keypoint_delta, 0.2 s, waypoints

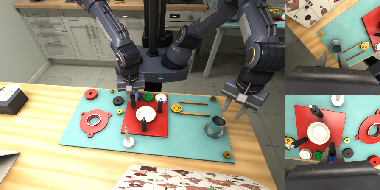R -58 528 471, 0 100 0, -99 0 -11, 20. L 300 452 331, 0 100 0, -71 0 71, 36. Base. Camera 1495, -2 73 68, 100 3 0

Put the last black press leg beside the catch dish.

R500520500480499498519499502 L500500500500500500500500500 B500500500
